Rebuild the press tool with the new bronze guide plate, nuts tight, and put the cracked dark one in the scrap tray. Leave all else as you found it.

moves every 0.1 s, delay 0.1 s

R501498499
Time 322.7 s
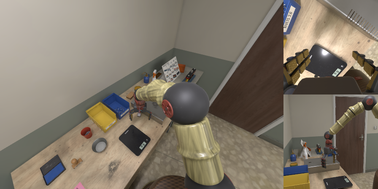C543 R498686371500600500600500495132e529553293

R506494496
R515489492
R526483486
R535480481
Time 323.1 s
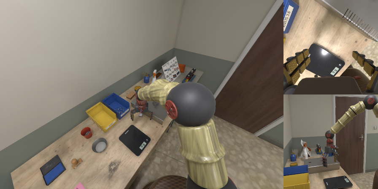C543 R503684369500600500600500495132e531551290

R542481477
R545485476
R547490476
R547494476499501499500
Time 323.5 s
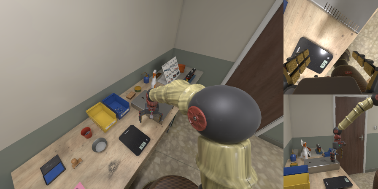C543 R520677361499600501600501495132e539545280

R548496476
R548495476
R548495476
R548495476
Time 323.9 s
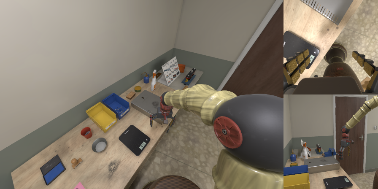C543 R540675351499600500600501494132e546542269

R549496476
R549496476500501499500
R548496476
R548496476
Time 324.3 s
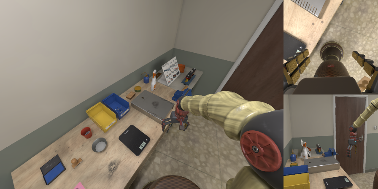C543 R560674341498600501600502494132e551540260

R548496475
R549496475499501498500
R547496476
R545496478
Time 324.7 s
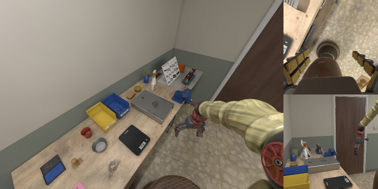C543 R580673331498600501600502493132e553539253

R538497481
R529498485
R517498491
R507498496
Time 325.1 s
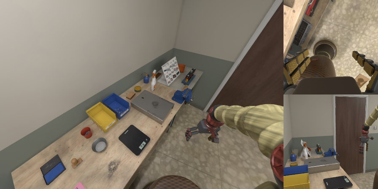C543 R594672324499600501600501493132e554539251

R501499499499500499500
R500499499
hold
B501499500
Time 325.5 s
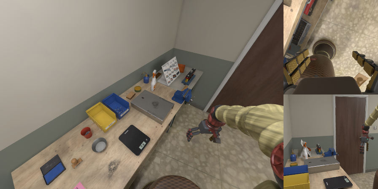C543 R595672323500600500600500493132e555539251

B502497502
B503494503
B505490505
B508486507
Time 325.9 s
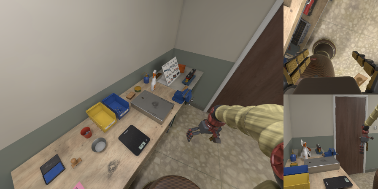C543 R595672324500600500600500493132e555538251

B510483508
B511480510
B513477511
B515474513
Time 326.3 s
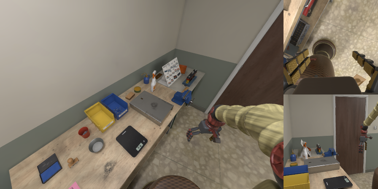C543 R595672324500600500600500493132e554539251

B517471514
B518467516
B520464517
B522462519
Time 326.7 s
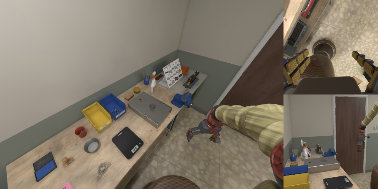C543 R595672324500600500600500493132e553538251

B524459520
B525457521
B527454523
B528452524
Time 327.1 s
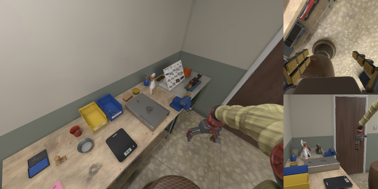C543 R595672324500600500600500493132e552539250

B529449525
B531447526
B532445527
B533444528
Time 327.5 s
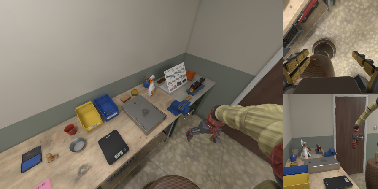C543 R595672324500600500600500493132e552539250

B534442529
B535440529
B536439530
B537438531
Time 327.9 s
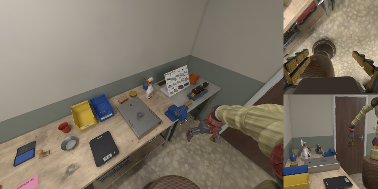C543 R595672324500600500600500493132e552539250

B538436532
B538435532
B538435532
B539435532
